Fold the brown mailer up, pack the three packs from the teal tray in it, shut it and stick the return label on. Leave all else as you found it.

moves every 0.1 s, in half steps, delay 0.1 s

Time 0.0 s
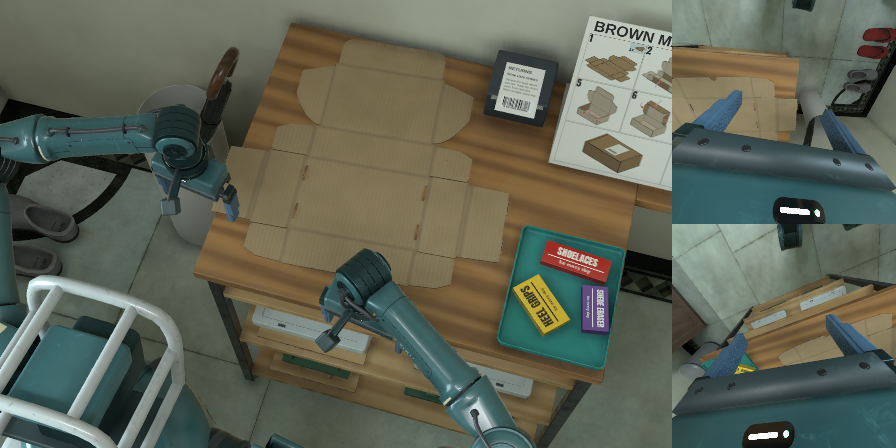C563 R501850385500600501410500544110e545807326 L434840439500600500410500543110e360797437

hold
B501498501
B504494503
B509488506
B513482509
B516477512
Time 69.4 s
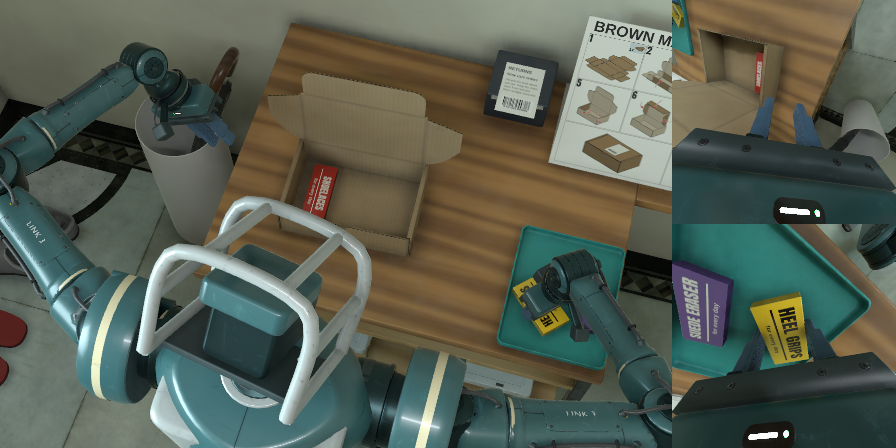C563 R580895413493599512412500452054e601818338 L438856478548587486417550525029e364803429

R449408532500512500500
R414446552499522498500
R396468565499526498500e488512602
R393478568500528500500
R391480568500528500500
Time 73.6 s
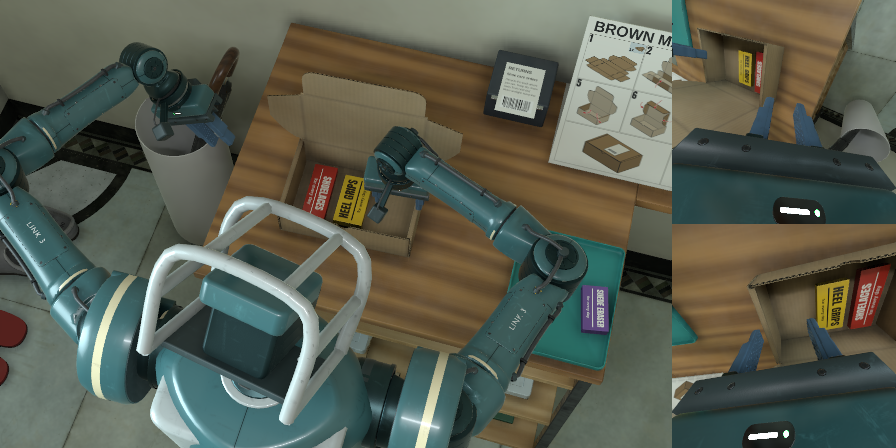C563 R521873454503599511402501522062e573822397 L438856478548587486417550525029e364803429

R614508441494496501500
R614508441494496501500
R612506442494496501500
R611508440494496501500
R611508440496496500500e540484409
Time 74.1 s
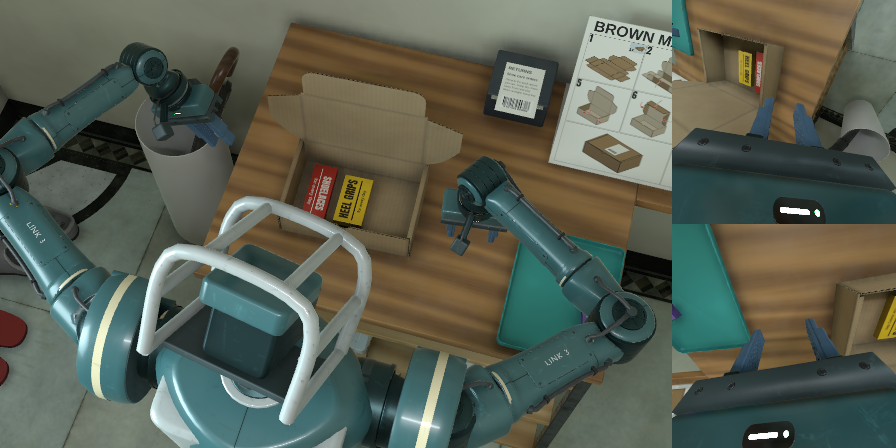C563 R552875438502600507402500518059e592821373 L438856478548587486417550525029e364803429

R612506442496496500500e533478412
R612506442496496500497
R612506442494496501500
R612506442494496501500
R611508440496496500500
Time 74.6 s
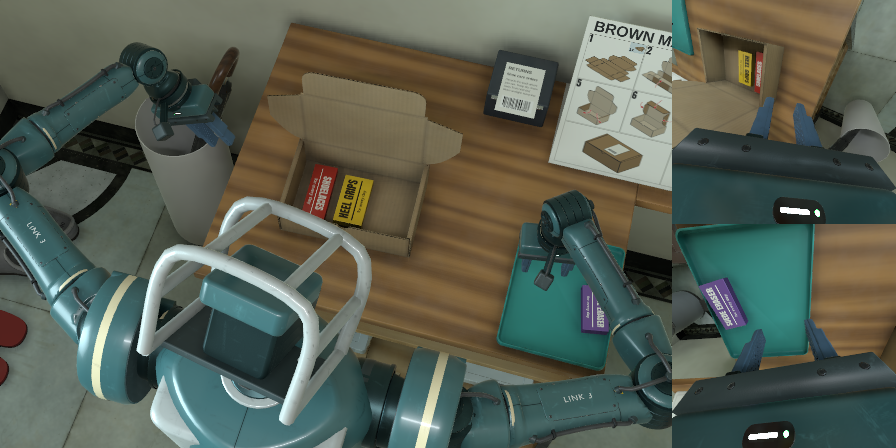C563 R582877422501600503401500514056e601816348 L438856478548587486417550525029e364803429

R602506445496496500500
R564504466
hold
R501500502
hold
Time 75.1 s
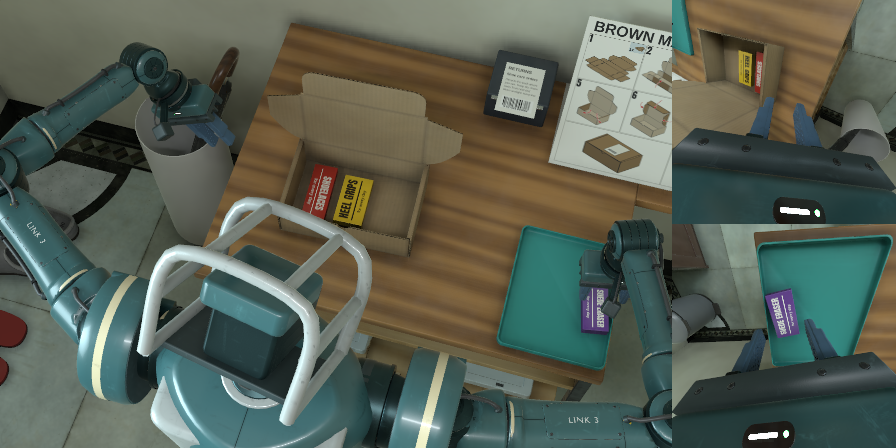C563 R603878411500600500401500511056e602814337 L438856478548587486417550525029e364803429

R500504500
R500528500
R500554500
R500566500500502500500
R500562500
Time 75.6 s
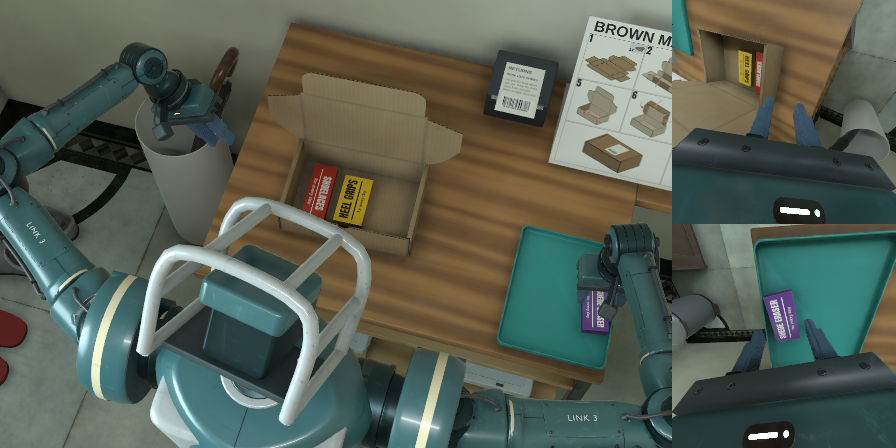C563 R603884411500600500401501511056e601815338 L438856478548587486417550525029e364803429

R499546498
R500526500
R500512500
hold
R500504500
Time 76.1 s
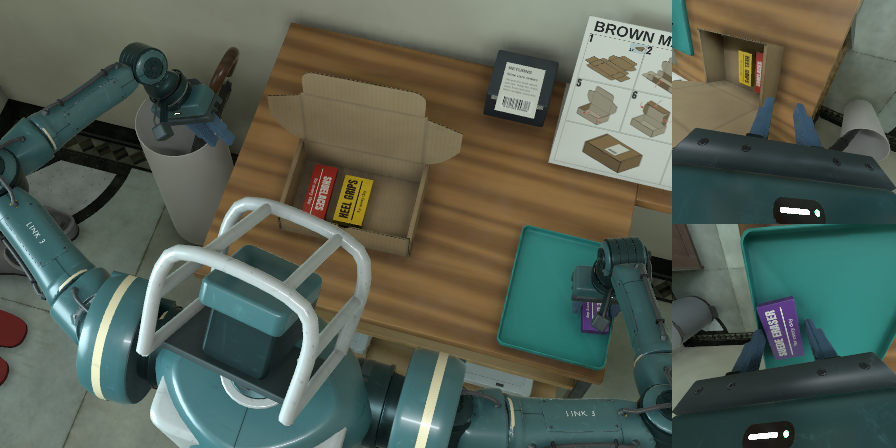C563 R603894411501600500401501512056e601818340 L438856478548587486417550525029e364803429

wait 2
R500502500
R500500500501500502497
hold
R500500500501500502497
hold
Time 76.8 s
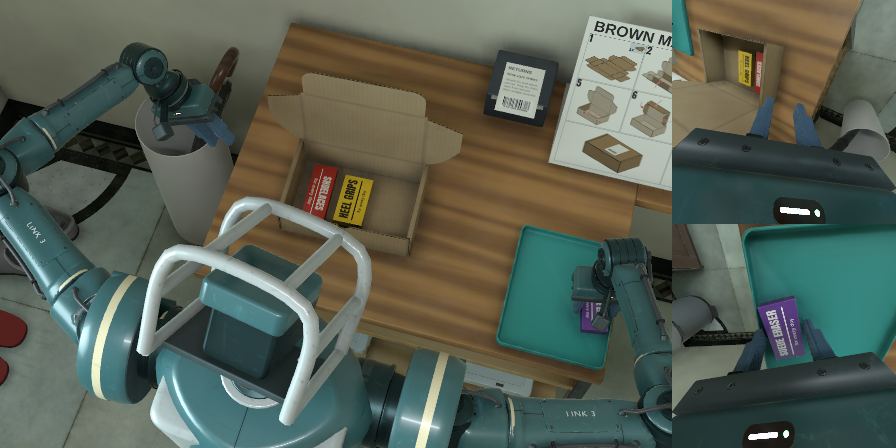C563 R603894411501600500401501512053e601818340 L438856478548587486417550525029e364803429

R500500500498500501497
Re501492506
R498500501500500500497
hold
R500502500500500500497
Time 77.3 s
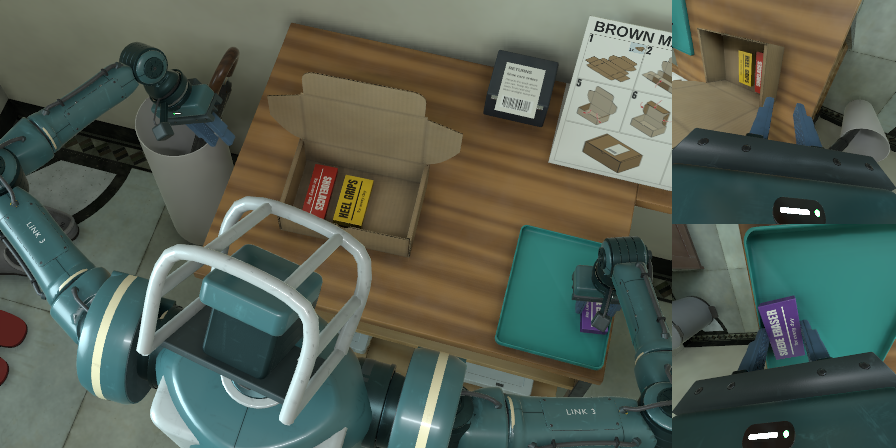C563 R603894411500600500401500512045e601817340 L438856478548587486417550525029e364803429

hold
hold
R502502499500500500497
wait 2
R493446504
R479396512
R443404533502502499500
R406446553500504500500
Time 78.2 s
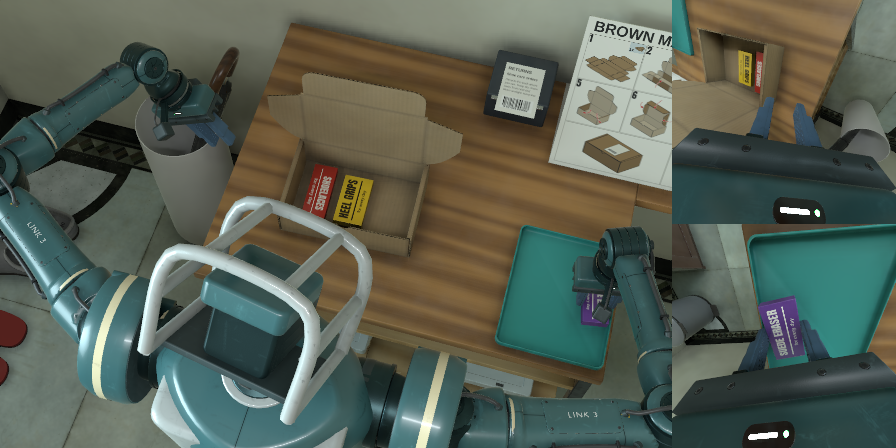C563 R601883412500600500401500512044e602815339 L438856478548587486417550525029e364803429

R389470564498504501500
R385478566500504500500
R383480565500504500500e479506593
R383482565500504500500
R383482565500504500500
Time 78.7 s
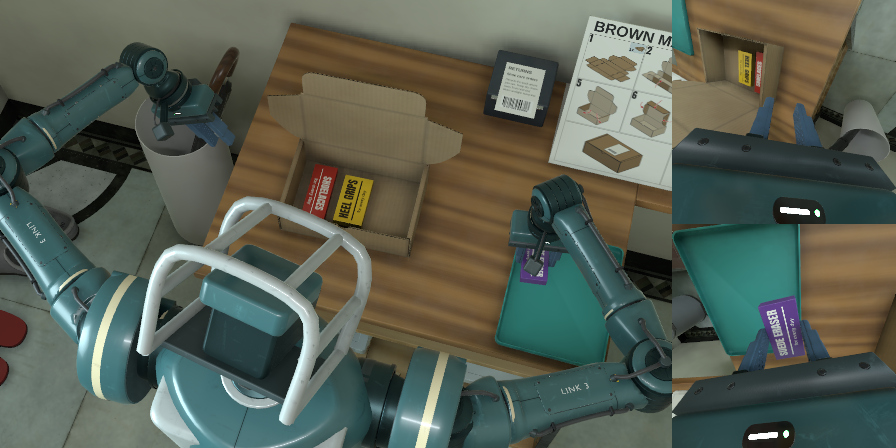C563 R572873428500600500401500516044e598817359 L438856478548587486417550525029e364803429

R383486565500506500500
R384492568
R385496570503504501500e432502596
R387498569503506501500
R386500568
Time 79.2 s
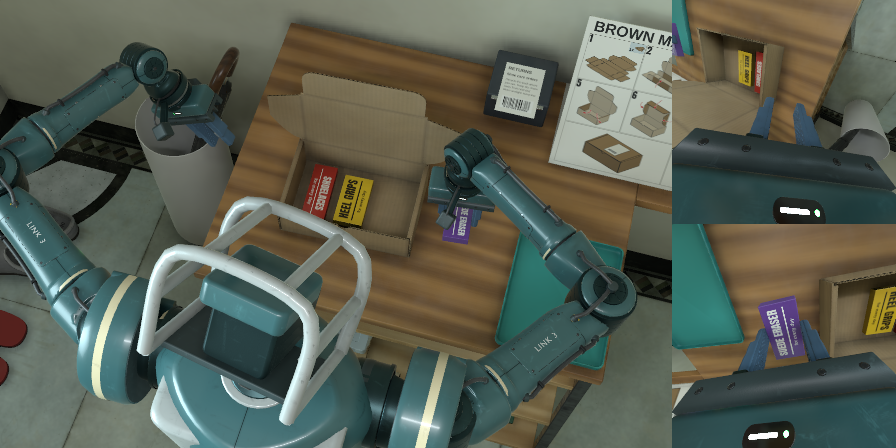C563 R540870447501600500402501521044e583819387 L438856478548587486417550525029e364803429

R385510566500504500500
R395518559
R435516536503502501500
R479506512
hold
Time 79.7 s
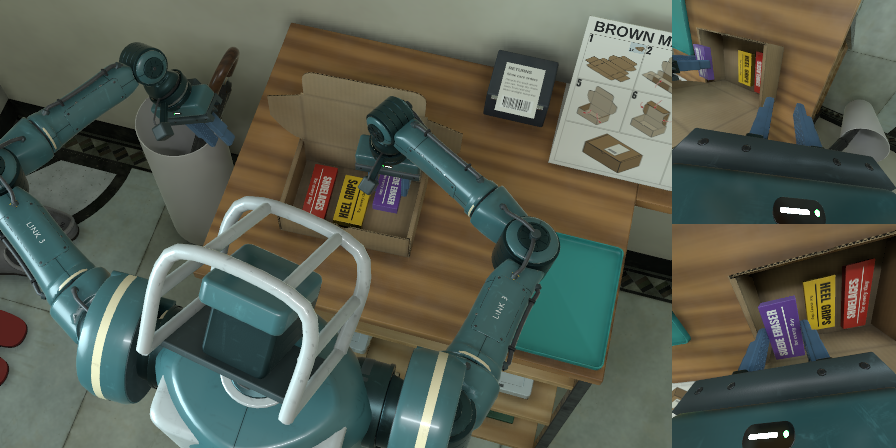C563 R513873462501600499403501524044e560821406 L438856478548587486417550525029e364803429

hold
hold
hold
R503536501
R501572502e496526496
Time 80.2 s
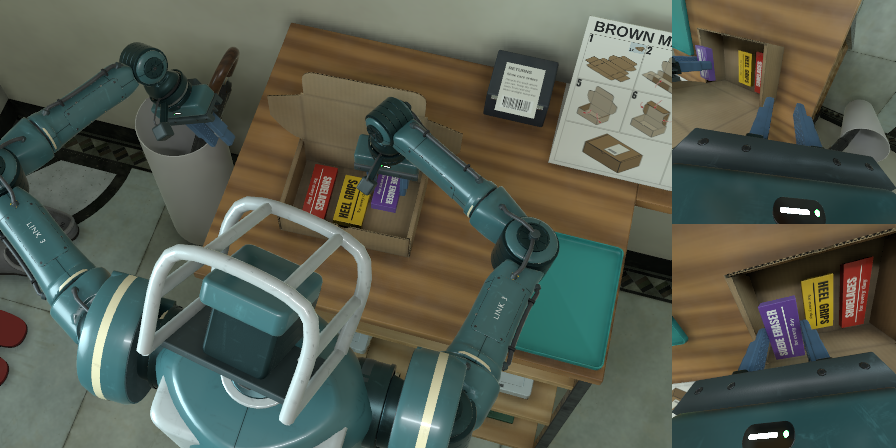C563 R513873463500600500403500524044e560821405 L438856478548587486417550525029e364803429

R501584502
R501576502
R500556500
R500532500
R500516500
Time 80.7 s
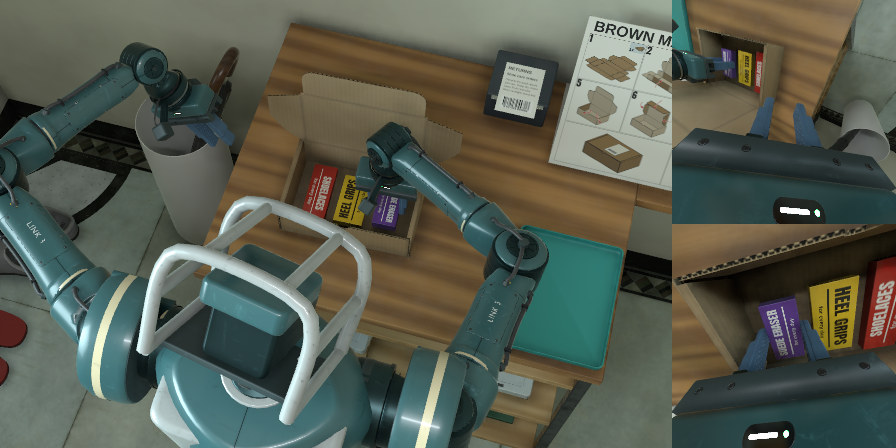C563 R513893463500600500403500525044e558829404 L438856478548587486417550525029e364803429

R500508500500498500508
R500504500
hold
hold
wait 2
R505444497 L503482505484482495503
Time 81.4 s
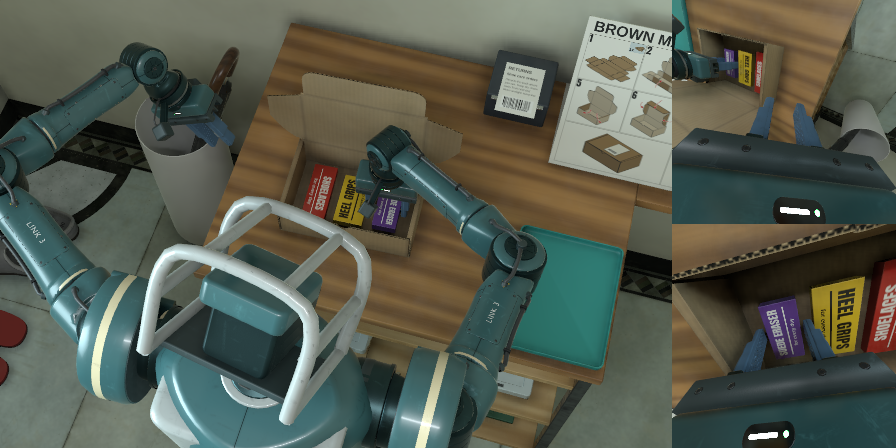C563 R513894463500600500403500524052e557830404 L438856478548587486417550525029e364803429

R513392496500498500497 L506464513468466489504
R539384488505488506500e556444483 L507458514463460485500
R561404479509472513497 L508460516463460485500
R571424481513456522497 L510458515462460487500
R567444487518444527500 L514458515463462489504e507490505
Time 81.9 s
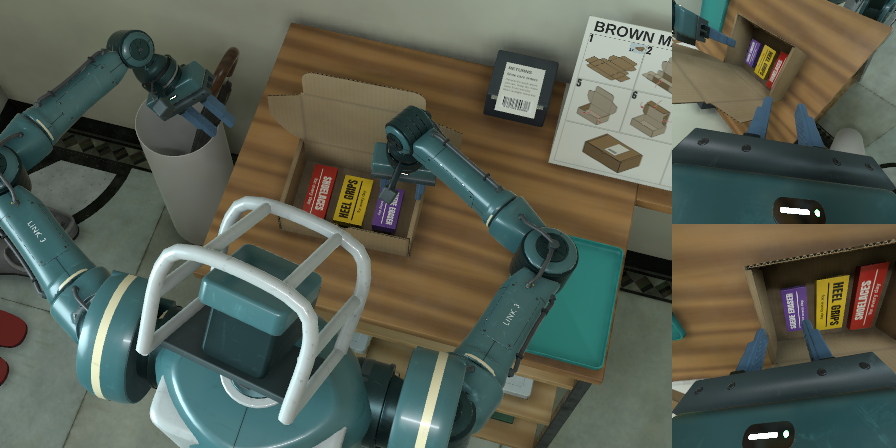C563 R521872460495600504401495513049e569820400 L440848481561577480421560487033e365803429

R564454490519438529497 L521460519462462490500
R563456491520438528500 L526462521460462491500
R557458498524440526497 L534466519459464494500
R552462506528440524500 L543466519458466496503
R546464515531440522500 L553468521456468497500e535510525
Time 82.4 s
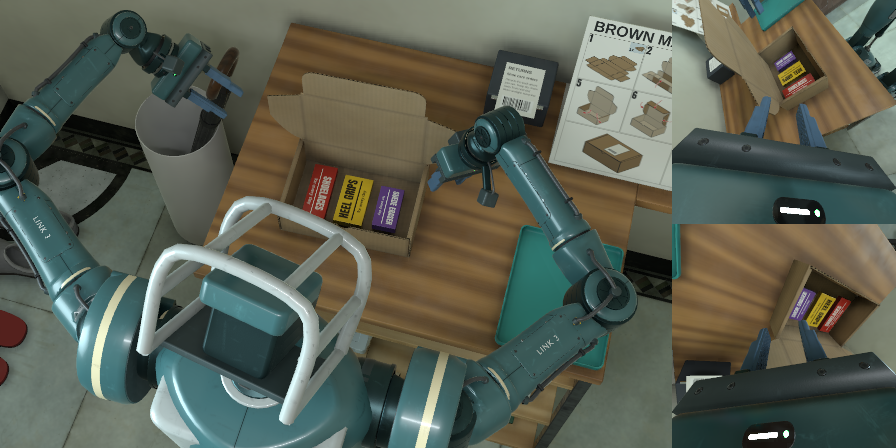C563 R538858457466593513414474456040e586820383 L446837486575563479440552439037e368802432

R537468522536440518500 L557470521455470500500e541524529
R532472529538442514500 L557472521453470501500e543530528
R526474539540444514504 L560470522454470498504e541526524
R512484561537448511500 L560470522454470498500e543518523
R501496578532456506500 L555472522457472499500e538510519
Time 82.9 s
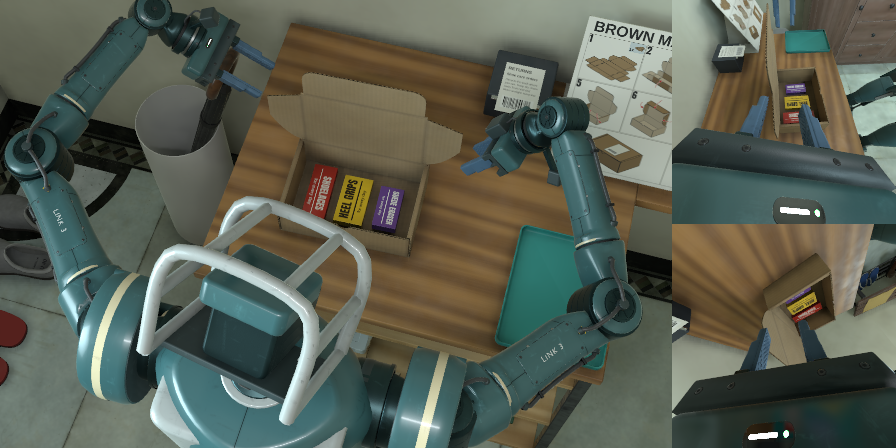C563 R549849464443580516456487411044e586821383 L461829492582552477463519409044e379807439

R495500554519474502500 L534482514473482500500e523504511
Le506500504
L499498498500498500500
L499500498
hold
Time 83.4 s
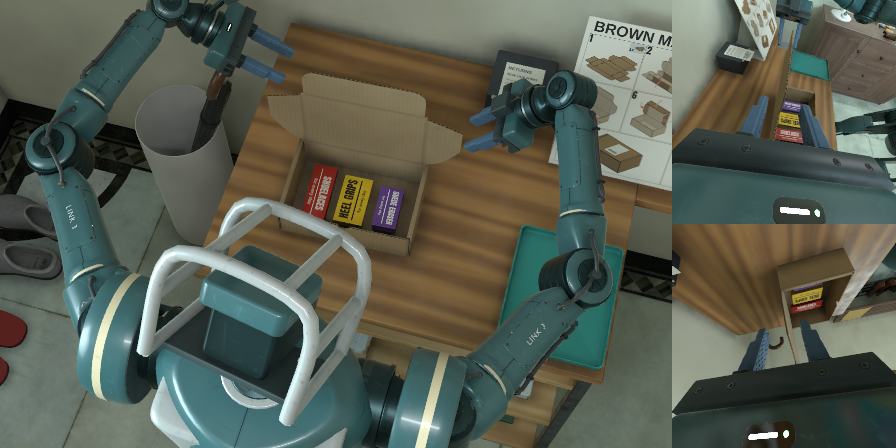C563 R549848475437576516475500403044e578820393 L469824494586547478476499403044e385808442

R496504502500498500500 L503502501
R487518506 L521510496
R477534512497498499494 L538520492498498501495
R470542512 L547526490
R468540512500500500486 L548526489498498501490
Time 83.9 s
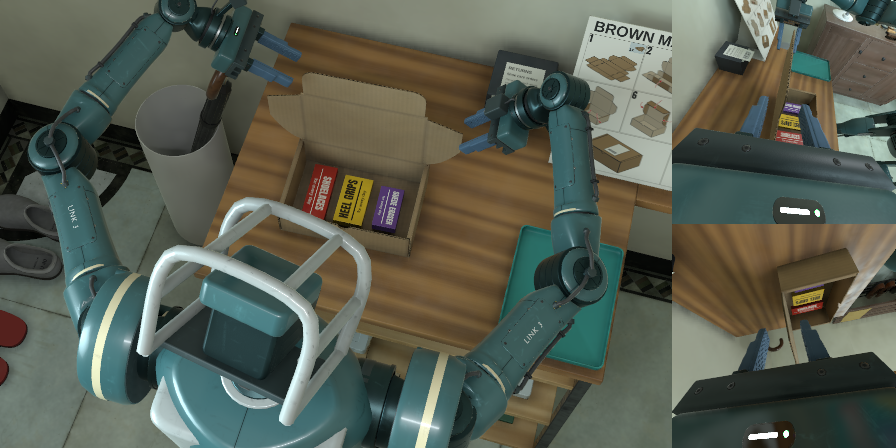C563 R546852476437577514476499403044e575822395 L473827494586547479476499403040e386809442

R469540509500500500500 L548524489
R470536506 L544524489
R481522503 L525516492
R494508501
R500500500 L500498500
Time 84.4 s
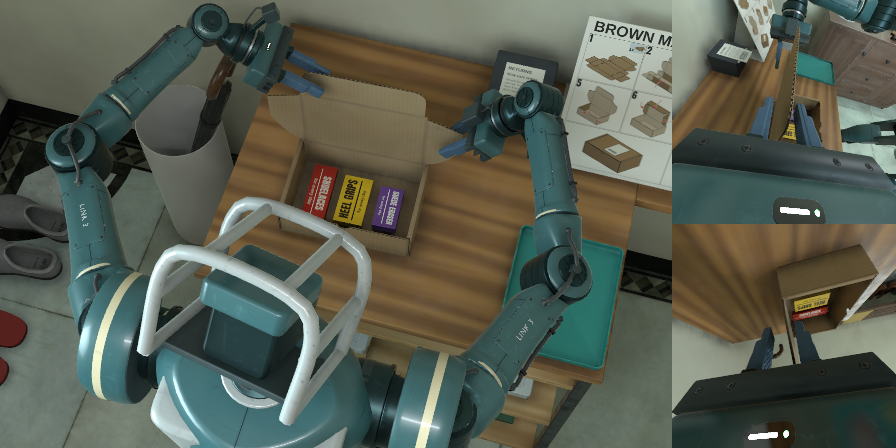C563 R538862478437577514477498403030e572826396 L484833491586547479477498403030e391812444

R500500500500500500470 L499498503500500500470
R500500500 L500500500
L500500500
hold
hold
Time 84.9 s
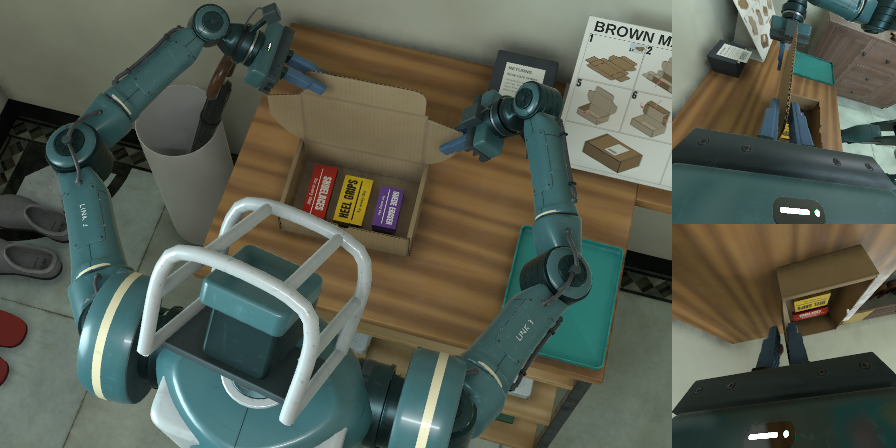C563 R538862478437577514477498403008e572826396 L484833491586547479477498403010e391812444

hold
hold
hold
L499500494515502495500
L498500487531502491500
L496502484546502489500
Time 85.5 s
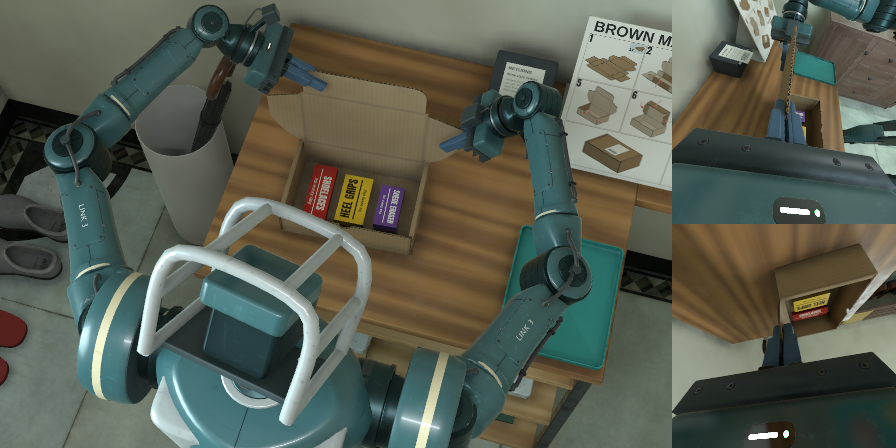C563 R538862478437577514477498403002e572826396 L484833491586547482478503403002e389812443

L496504482557502485500
R500500500498500501500 L495508480565502483500e443520470
L495512480569502481500e446524467
L496514482573502481500
R499500498 L496516484575504481500
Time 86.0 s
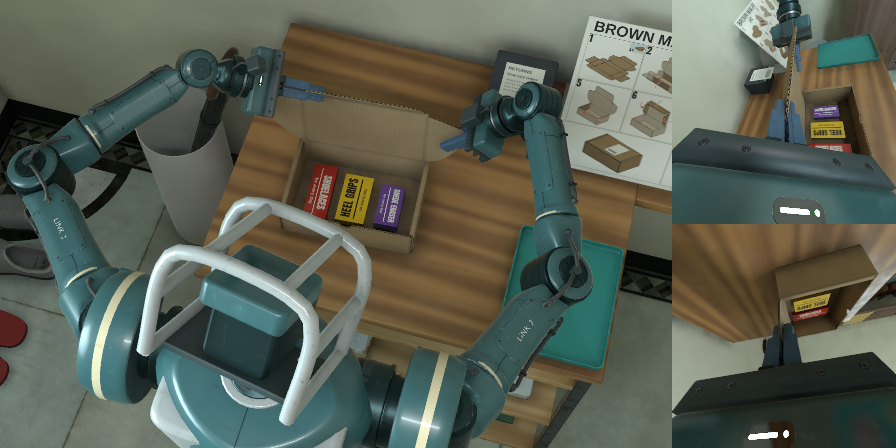C563 R538862478438577515477500403002e572826396 L483834486592539506482556419002e375817436

L497520486575504481500
L498520487575502481500
L500520491573502480500
L501520493571502481500
L503518496569502481500
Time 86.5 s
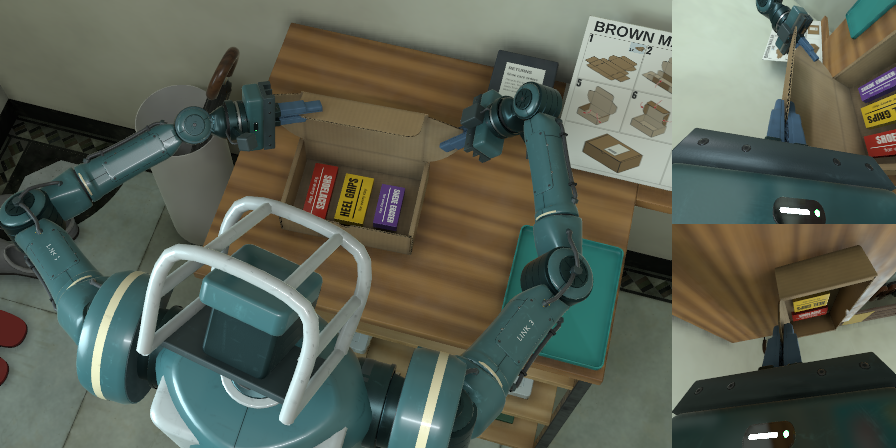C563 R538862478438577514477500403002e572826396 L482840483596512525494597476002e369836426

L503518501567502482500e558616447
L502516504561502483500e565596455
L502514504551500486500
L503508501535500489500
L502500499513500496500
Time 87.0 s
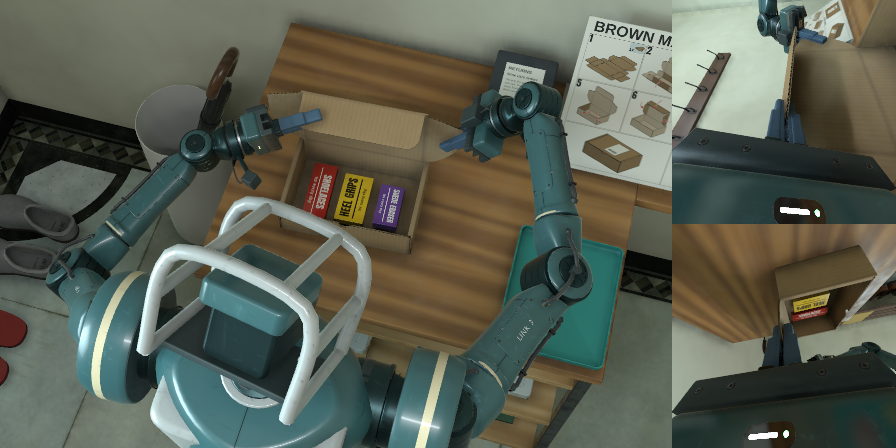C563 R538862478437577514477499403002e572826396 L482845483596485523507594533002e382863413

L501490497478502504500
L502480495445502511500
L502476495427502516500
L500476496427502516520
L499484498452502511500e468410538
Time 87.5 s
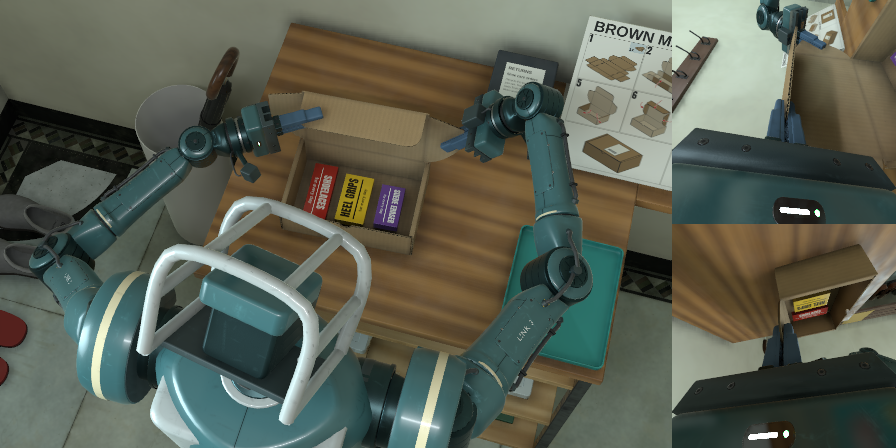C563 R539862478437576514477499403002e572826396 L483842483597498526500600505002e373851420

L498494501478502504500
hold
hold
hold
L454498487500502500510
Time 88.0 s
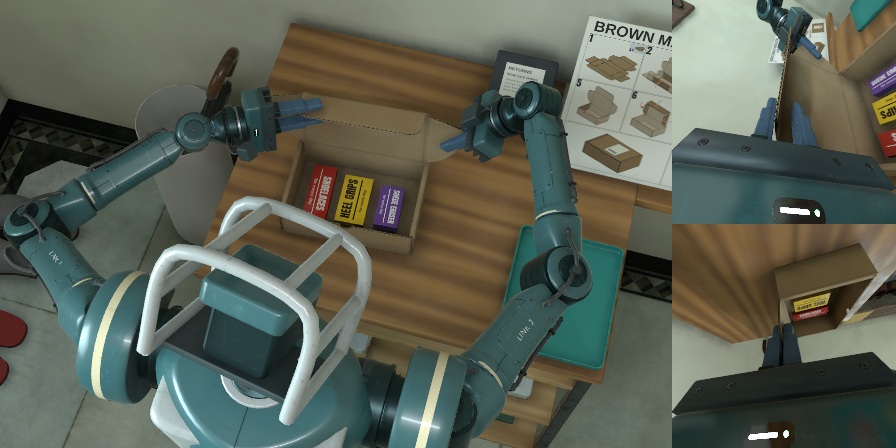C563 R538862478437577514477499403002e572826396 L482840483596509525496598482023e369839425

L410494480505504502513
L409496492527520509500
L434504510549538518500
L451510522562544521500e523502524
L461510524564546522503
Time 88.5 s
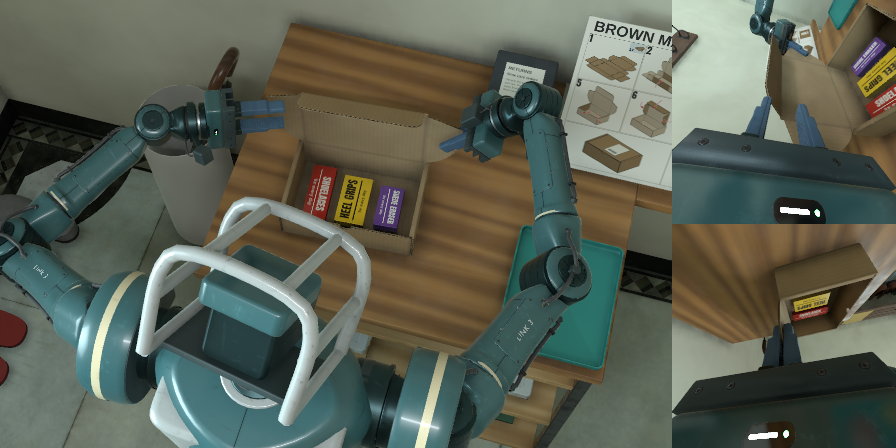C563 R538862478437577514477498403002e572826396 L465840481598513512487599501036e362840418

L466512526565546523500
L469514529565546523500
L473516527563546524500
L479516526563546524505
L487516524563546523500
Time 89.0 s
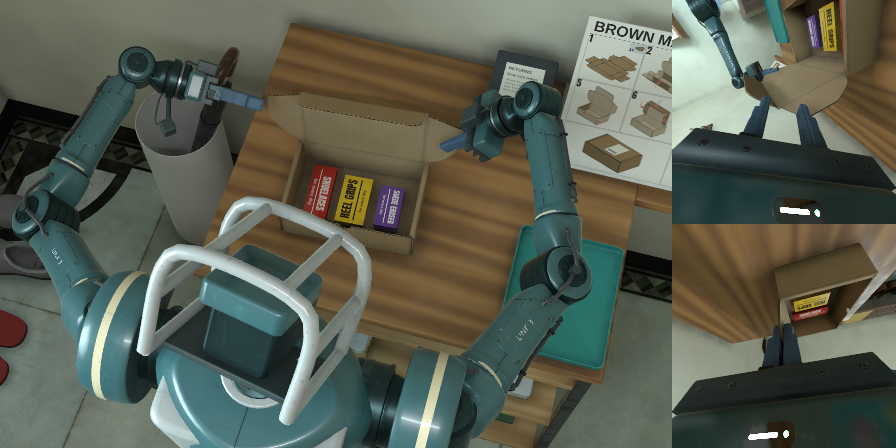C563 R538862478437577514477498403002e572826396 L455843488592536484482575564039e374836430

L494514523563546523500
L499516525563544524500
L503518525563544523505e533464526
L515528522557542521500
L526538516549534518493
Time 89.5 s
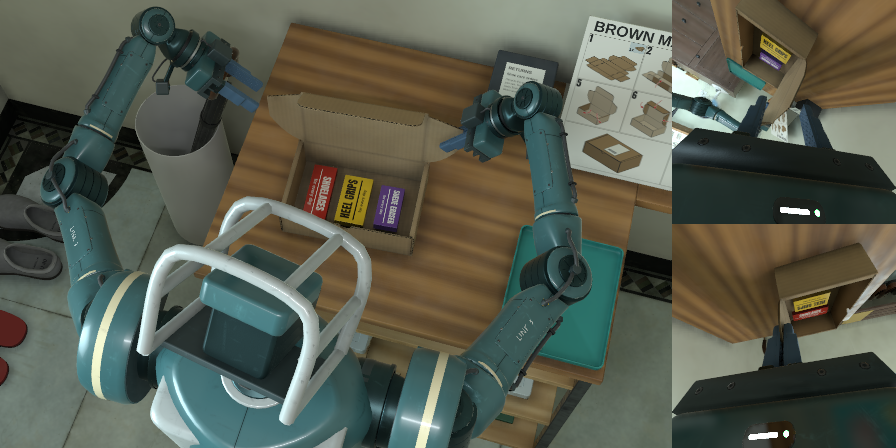C563 R538862478437577514477498403002e572826396 L454848495572566478508523597049e386827439

L533544504528520511500
L537544493509506505487
L538546490
L533542490500498500468
L520526495
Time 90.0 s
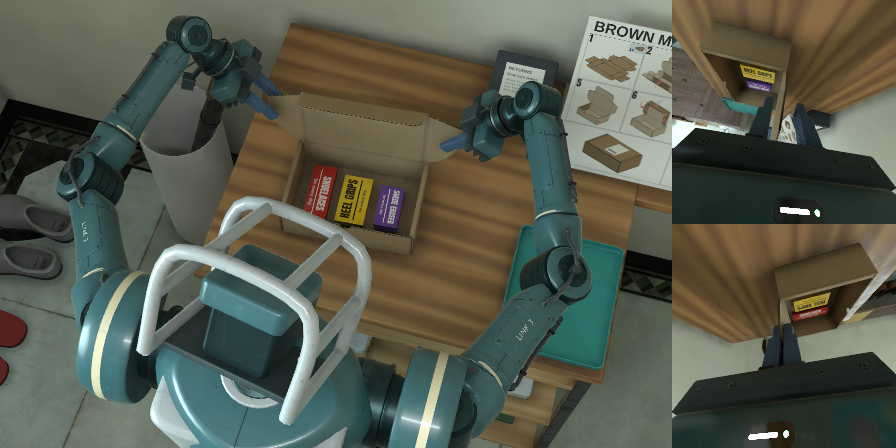C563 R538862478437577514477498403002e572826396 L463859496562577483523502597030e392829441

hold
hold
L500498500
hold
hold
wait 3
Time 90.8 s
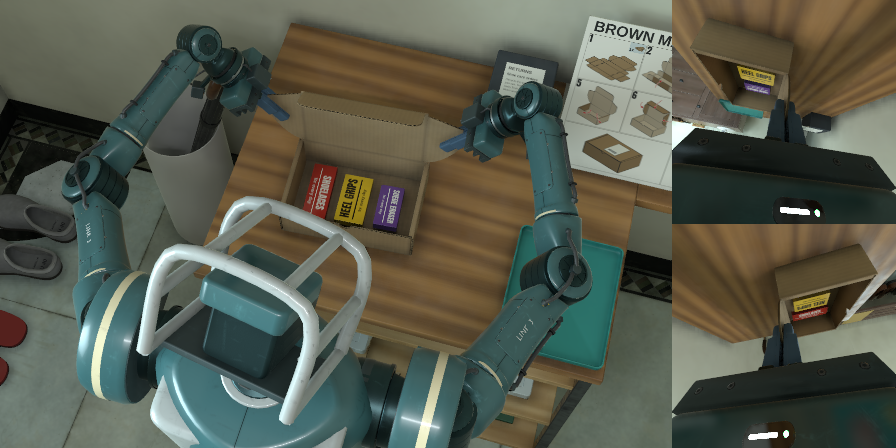C563 R538862478437577514477499403002e572826396 L465863495562577484523502597002e393831441

L500498500
L500496500
hold
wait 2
R500502496499516498500 L500500496501486497500
R498502492499534498500e544508458 L499500489502468499500
